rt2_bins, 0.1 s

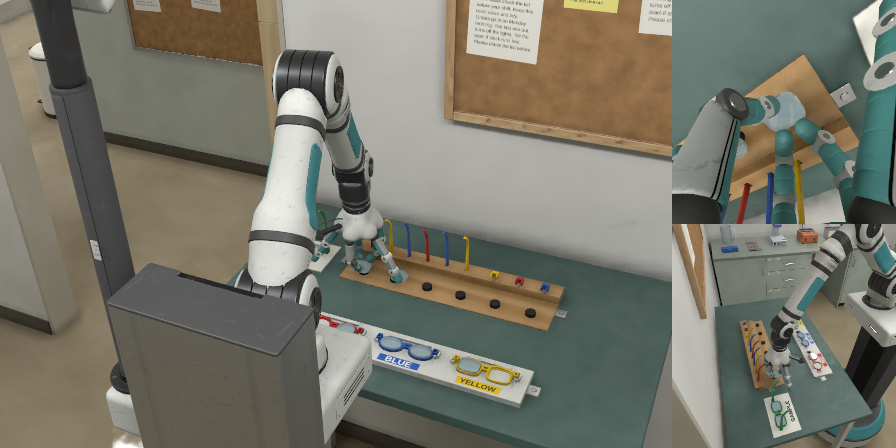R 596 119 42, 10 0 -100, 100 0 10, 22, tips 0 -19 147, 101 -33 139, 11 16 147, -11 15 147, -101 -33 139. Base. Camera -775 -559 1146, 74 40 -55, 44 -89 -5

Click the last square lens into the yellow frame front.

0 126 128 130 128 128 128 243 128 128 128 129 127 128 128 128 128 128 128 128 128 128 128 128 128 128
